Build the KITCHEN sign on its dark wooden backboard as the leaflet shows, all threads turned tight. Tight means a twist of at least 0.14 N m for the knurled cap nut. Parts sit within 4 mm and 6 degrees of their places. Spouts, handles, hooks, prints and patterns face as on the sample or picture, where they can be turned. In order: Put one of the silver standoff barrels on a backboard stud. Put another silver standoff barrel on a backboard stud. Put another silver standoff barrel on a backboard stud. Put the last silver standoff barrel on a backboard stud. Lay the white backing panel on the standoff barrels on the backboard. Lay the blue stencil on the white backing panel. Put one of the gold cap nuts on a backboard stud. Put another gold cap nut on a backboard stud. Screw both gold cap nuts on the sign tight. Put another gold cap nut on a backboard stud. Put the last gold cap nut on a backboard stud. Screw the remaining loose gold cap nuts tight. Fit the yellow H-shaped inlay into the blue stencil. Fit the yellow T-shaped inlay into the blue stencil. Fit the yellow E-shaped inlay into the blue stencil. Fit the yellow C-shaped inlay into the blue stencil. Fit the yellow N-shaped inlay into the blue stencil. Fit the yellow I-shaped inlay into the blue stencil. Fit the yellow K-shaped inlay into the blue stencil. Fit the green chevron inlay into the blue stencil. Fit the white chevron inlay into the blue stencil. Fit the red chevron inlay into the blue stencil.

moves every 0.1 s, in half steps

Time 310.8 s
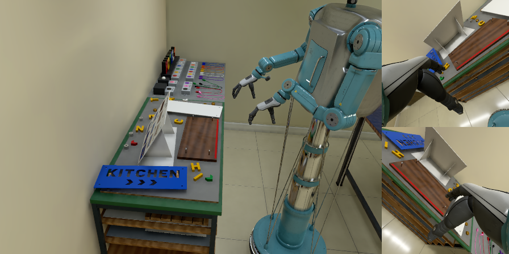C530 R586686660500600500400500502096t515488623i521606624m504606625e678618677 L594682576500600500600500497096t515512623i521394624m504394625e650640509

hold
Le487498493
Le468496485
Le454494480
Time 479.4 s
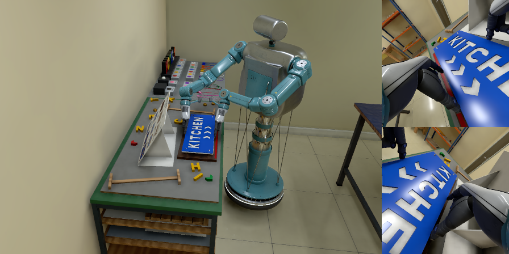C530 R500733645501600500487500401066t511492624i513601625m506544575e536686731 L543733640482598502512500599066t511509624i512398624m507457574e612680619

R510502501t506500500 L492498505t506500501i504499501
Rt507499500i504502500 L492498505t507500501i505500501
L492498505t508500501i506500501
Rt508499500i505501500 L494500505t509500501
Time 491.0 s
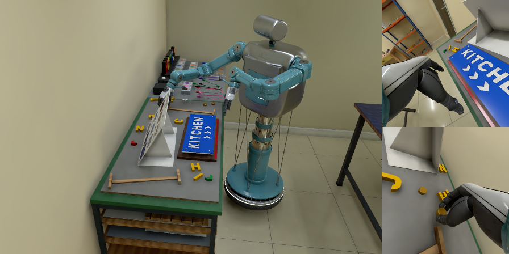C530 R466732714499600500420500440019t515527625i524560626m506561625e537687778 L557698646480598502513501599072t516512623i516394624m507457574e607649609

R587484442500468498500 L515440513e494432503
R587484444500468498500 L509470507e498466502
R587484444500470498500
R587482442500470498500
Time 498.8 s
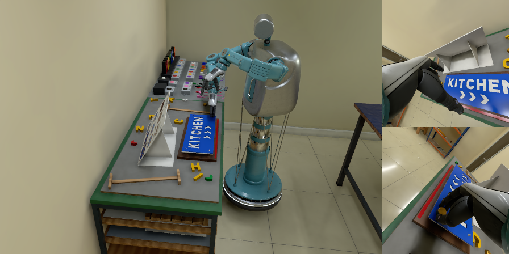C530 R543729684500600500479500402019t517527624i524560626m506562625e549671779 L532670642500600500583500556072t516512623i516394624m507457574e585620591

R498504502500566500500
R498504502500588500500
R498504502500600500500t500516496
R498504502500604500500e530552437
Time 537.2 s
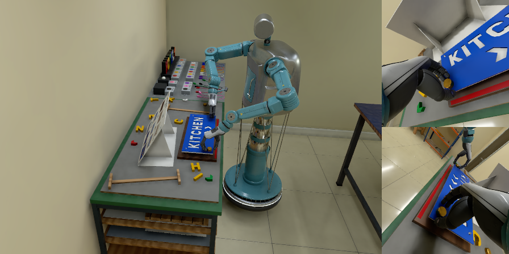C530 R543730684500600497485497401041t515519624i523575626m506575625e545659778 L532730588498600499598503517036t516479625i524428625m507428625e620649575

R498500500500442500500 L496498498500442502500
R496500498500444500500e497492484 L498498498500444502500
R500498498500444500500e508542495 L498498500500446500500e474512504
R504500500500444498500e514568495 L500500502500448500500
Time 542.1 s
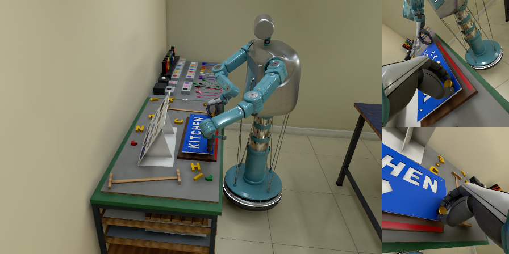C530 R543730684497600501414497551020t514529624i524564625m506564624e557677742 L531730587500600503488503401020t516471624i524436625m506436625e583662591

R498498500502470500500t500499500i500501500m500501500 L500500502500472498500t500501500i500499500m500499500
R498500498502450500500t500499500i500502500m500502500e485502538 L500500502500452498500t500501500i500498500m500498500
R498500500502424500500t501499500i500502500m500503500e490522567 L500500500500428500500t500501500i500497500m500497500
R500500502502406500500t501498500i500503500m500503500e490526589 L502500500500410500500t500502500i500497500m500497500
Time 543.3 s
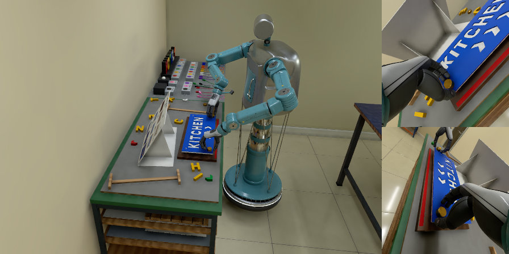C530 R543730684498600498445497417041t515518624i524575625m507574625e548669777 L531730587497600500597503476035t515478624i524428625m507428625e619650575

R500502500500450498500 L500500502502452502500
R500502500502448498500e484448499 L500500500502448500500
R498500500502444500500 L498500498500444500500
R500500500500440500500 L498500498498442500500
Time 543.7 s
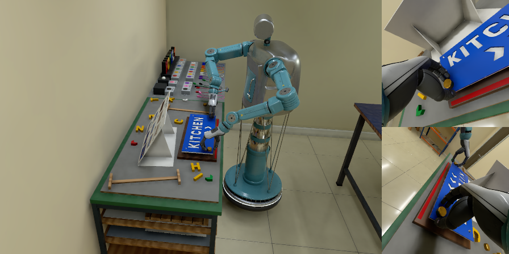C530 R543730684499600498480498402041t515519624i524575625m507574625e545659778 L531730588497600500599503512035t515478624i524428625m507428625e620650575

R500500500500442498500 L498498498498442502500
R496498500500444500500e499492484 L498498500500444502500
R498498498498444500500e508542495 L498498500500446500500
R502500500498444498500e516568495 L498500502500448500500e468512505
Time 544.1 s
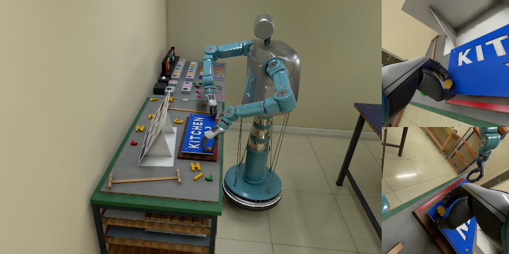C530 R542730684500600498520498402041t515519624i524575625m507574625e544657775 L531730587497600498586504550035t515478624i524428625m507428625e616652576

R502502502500434500500e518570474 L500500500500446500500
R500500500500414500500 L500498500500446500500
R502500500500400500500 L502502500500458500500
R502500498500394500500 L500502500500478500500
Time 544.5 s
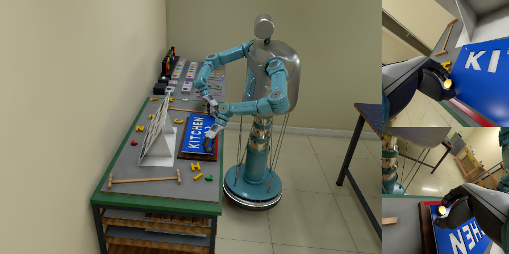C530 R543730684502600498571497429041t515519624i524575625m507574625e547667764 L531730588497600497563504577035t515478624i524428625m507428625e610655578

R502500498500404500500
R502498498500422502500
R500498500500448502500
R498500502502476502500
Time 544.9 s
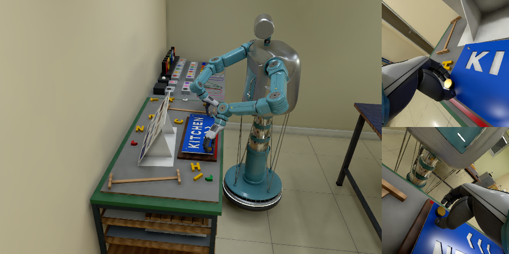C530 R543730684504600498597496478041t515519624i524575625m507574625e551666745 L531730588498600497561504579035t515478624i524428625m507428625e609656578

hold
hold
hold
R500502498500504502500t500503500i500497500m500497500 L500500498500506500500t500497500i500503500m500502500
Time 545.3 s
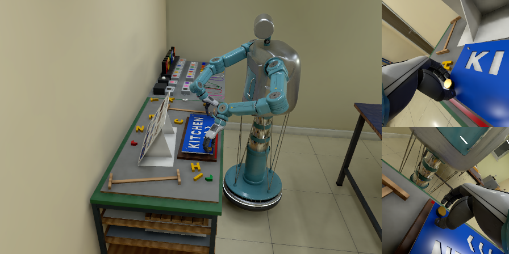C530 R543730684503600499598497480041t515519624i524575625m507574625e552666743 L531730588498600497561504579035t515478624i524428625m507428625e609656578

R498502496500512500500t500509500i500491500m500492500 L498500498500512500500t500491500i500508500m500508500
R498500498500530500500t500512500i500488500m500488500e485500538 L500500500500530500500t500494500i500506500m500506501
R500500500500552500500t500511500i500489500m500489500 L500500500500548500500t500494499i500502500m500502500
R500500502500576500500t501502499i499498499m500499499 L500500500500572500500t501490498i499503499m499503499
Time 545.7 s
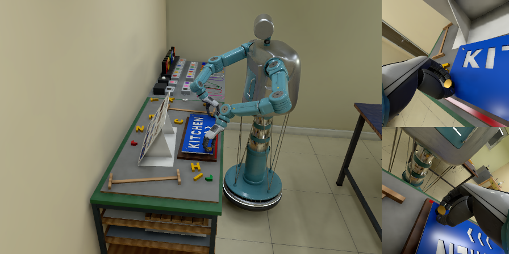C530 R543730684502600499592497460022t514528625i525565626m507564625e549666751 L531730587497600498576504565023t516473625i524434625m507434625e613654577

R500500500500590500500t502506498i499498498m500500498e484506608 L500500500500586500500t501485495i499506498m499505497
R500500500498584500500t502512496i498495498m500498498 L500498498500580500500t501486496
R500498500498568498500t502513496i499494498m499496498 L500498498500566500500t500486496i499508498m500507498
R502498500498560498500t502514497i499492499m499495499 L500498498502556502500m500506498
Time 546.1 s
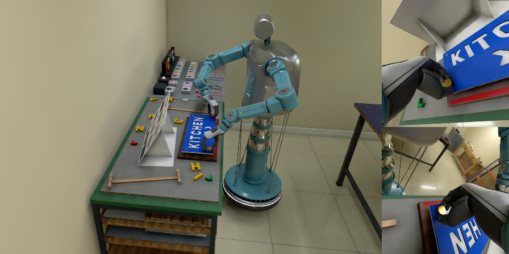C530 R542730684501600498555498417020t515529623i524565625m506563624e546667769 L531730588497600499599503516020t516470624i524435625m506435624e619649575

R502498498500556500500t502512497i499493498m500496499e494480541 L500498498502554502500
R502498498500552500500i499493498 L500498498500552500500i499507498
R502500498500550500500t502514496i499493498 L498498498498550500500
R502500498498550500500e502500522 L498498498500548500500
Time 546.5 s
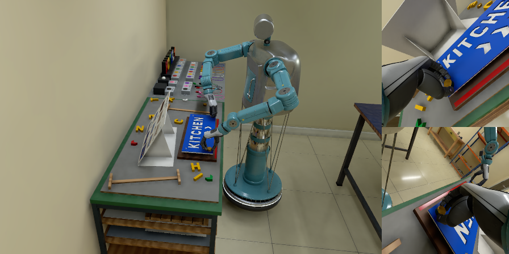C530 R542730684500600498520498402020t514529624i524564625m506562624e545663776 L531730587497600500598503479020t516470624i524436625m506435624e619649575

R504500498500552500500e512530525 L498498498500550500500
R504500498500562498500e528568523 L498500500500560500500
R504500496500572500500e534578515 L498498500500570502500
R502500496500582500500 L498498500502580502500
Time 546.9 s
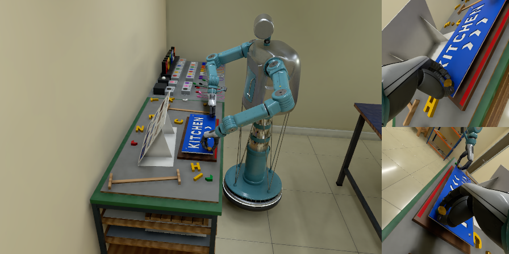C530 R543730684500600498477498403020t512529624i524564625m506562624e550673781 L531730587497600501581503441019t516470624i524436625m506435624e614652576

R502500496500594500500 L498498500502590500500
R502500496500602502500t506515496 L498498500500598500500
R501500494500606502500 L498498502500602500500e390530546
R501500494500608502500e532544415 L498500502500594498500
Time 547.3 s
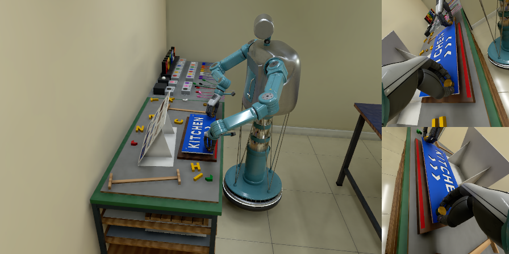C530 R543730684498600499420498441020t512528624i524563625m506562624e557687773 L531730587498600503527504404019t516470624i524436625m506435624e597660583

R499500494500608502500 L498498502500578498500
R499500494500606500500e527516397 L500498502500554498500
R499500494500606500500e518496396 L500498502500526498500
R501500492502596500500e493452402
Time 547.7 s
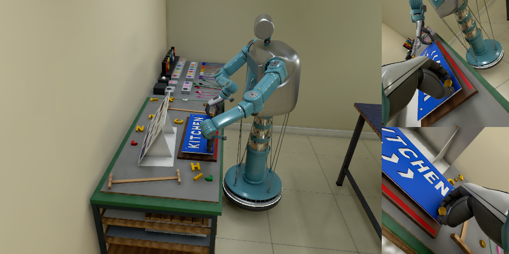C530 R543730684498600500401498513020t512528624i523563625m506562624e562690754 L531730587499600504488504401020t516470624i524436625m506435624e583662592

R501500492502580502500e470418416 L500498502500502498500
R497498494502556502500t508514496i499495499m499494498e472422440
R498498496500528500500
hold
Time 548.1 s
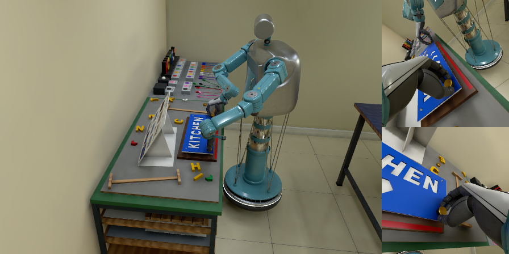C530 R543730684498600501414497551020t512529624i523564625m505564624e558678742 L531730587500600503487503401020t516470624i524436625m506435624e582662592

hold
R498498496502500500500
hold
Lt499486496m501505499
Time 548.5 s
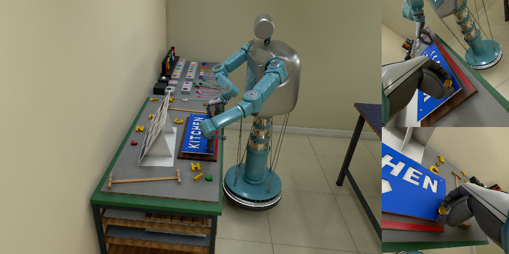C530 R543730684498600502414497552020t514529624i523565626m505563624e558678742 L531730587500600503487503401020t516470624i524436625m506435624e582662592

Rt505511497m501495498 Lt499488497i499505499m500504499
R496500496500496500500t502504499i500498499m500498499 L500498502500496498500t500496499i500502500m500501500
R498498498500490500500t500499500i500501500m500501500 L500498502500490498500t501500500i500499500m499500499
R498498498500472500500t500499500i500502500 L500500502500474500500t501501500m500499500
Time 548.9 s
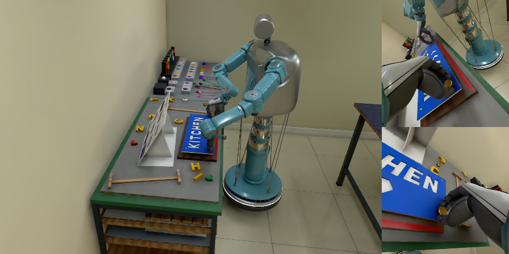C530 R543730684497600501413497549022t513528624i523565625m505564624e557678743 L531730587500600503490503401022t515472624i524435625m506435625e584662591

R498500498502452500500t501499500i500502500m500502500e483500538 L500500500500454500500t500501500i500498500m500498500
R498500500502426500500t501498500i500503500m500502500e488520563 L502500500500430500500t500501500i500497500m500497500
R500500502502408500500t501495500i500506500m500505500e490528587 L502500500500412500500t500505500i500494500m500494500
R500500504500398500500t501492500i500508500m500509500e485512600 L504500500500402500500t500506500m500496500
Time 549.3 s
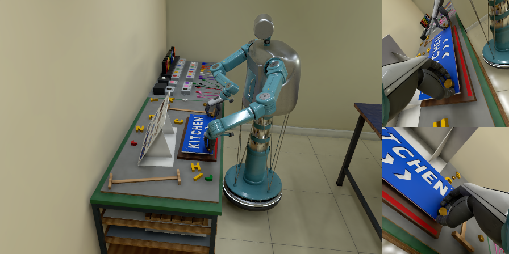C530 R543730684497600500400497502028t514525624i523569625m505567624e554680755 L531730587499600502536503407027t516474625i524432625m506432625e599659582

R498500502500398500500i500506500m501507501 L502500500502400502500t500504499
R498500502500408500500t501497500 L502500500502412502500t500502499m500499500
R498500502500422500500 L502500500500424500500t500501500
R498500502500430498500e483460552 L502502500500432500500
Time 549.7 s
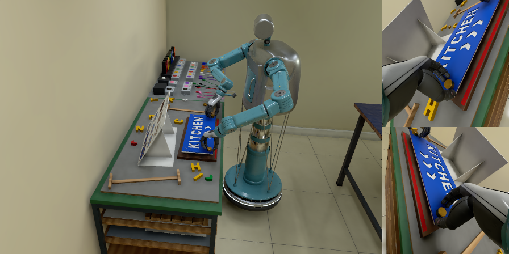C530 R543730684497600499420497440040t515519624i523575625m506574625e550676772 L531730587498600501584503446035t515478624i524429625m506429625e615652576

R498500500500438498500 L500500500500440502500
R498500500500446500500 L500500502500448502500
R500502500500450500500 L500500502500452500500t500499500
R500500500500450498500e485456511 L500500500500452500500
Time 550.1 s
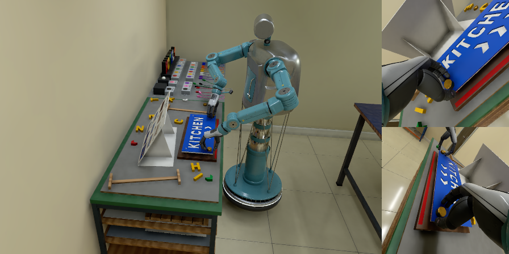C530 R543730684498600498451497413040t515519624i523575625m506574625e548668778 L531730587497600500598503483035t515479624i524428625m506429625e619649575

R500500500500448498500 L500500500500448500500
R498500500500444498500 L500500500500444500500
R500500500500440500500 L498498498500442500500
R498498500500442500500 L498498498500442502500
